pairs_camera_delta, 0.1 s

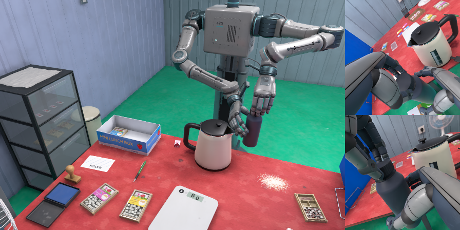R 327 49 1010, 63 72 -30, -69 35 -63, 85, tips 15 -3 122, 21 97 121, 4 98 123, -12 99 120, -28 97 101. L 330 -22 962, 0 85 52, 38 -48 79, 36, tips 16 -22 121, 23 -73 123, 4 -73 124, -12 -65 120, -28 -67 108. Camera 677, -2 -85 -52

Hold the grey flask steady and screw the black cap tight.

R: position x=+9 y=+7 z=-5 rotation rx=+0.0 ry=+0.1 rz=+0.1 grip=-7 thumb thumb_x=+0 thumb_y=+5 thumb_z=+0 index index_x=+0 index_y=-3 index_z=+1 middle middle_x=+0 middle_y=-5 middle_z=+0 ring ring_x=+0 ring_y=-5 ring_z=+0 little little_x=+0 little_y=-4 little_z=+2 | L: position x=+0 y=-2 z=+0 grip=-15 thumb thumb_x=+5 thumb_y=-43 thumb_z=-21 index index_x=-2 index_y=+28 index_z=-8 middle middle_x=+1 middle_y=+22 middle_z=-8 ring ring_x=+0 ring_y=+0 ring_z=+0 little little_x=+0 little_y=-1 little_z=+0
